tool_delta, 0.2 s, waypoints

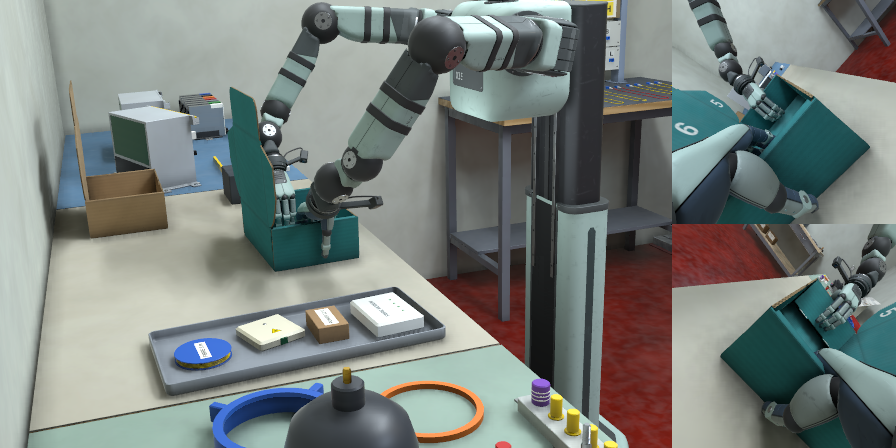R -135 521 1726, 0 100 0, 28 0 -96, 18, tips 13 24 104, 17 55 105, 4 54 105, -10 55 102. L -61 497 1504, -9 97 21, 36 23 -90, 64, tips 13 -5 106, 17 -81 106, 3 -82 105, -11 -81 102. Base. Camera 537, -2 29 96, 100 5 0

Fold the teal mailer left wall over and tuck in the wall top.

R501498506500501500501t500500500i500500500m500500500r500500500 L500504501496500502498t500500500i500503500m500501500r500500500 B500500500
